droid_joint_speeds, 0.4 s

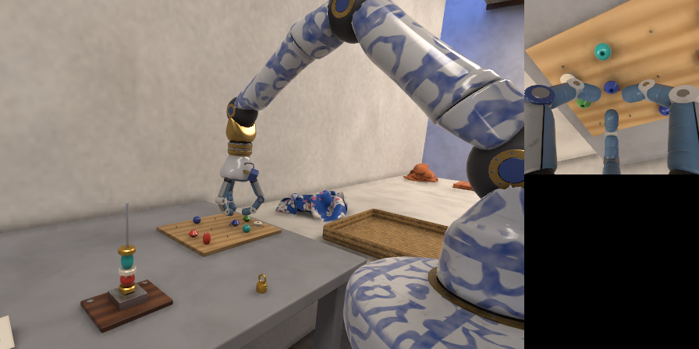R joints -9 42 0 86 0 52 -41, 584 88 42, 1 1 -100, 64 77 1, 29, tips 0 -22 133, 19 11 132, -20 11 132. Torso joints 527. Base. Camera -72 486 272, 80 -58 -16, -57 -82 7

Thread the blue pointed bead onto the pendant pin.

[0.00, 0.11, 0.00, 0.02, 0.00, -0.13, 0.00, 0.80, 0.000, 0.000, 0.000, 0.000, 0.000, 0.000, 0.000, 0.000, 0.000, 0.000, 0.000, 0.000, 0.000]
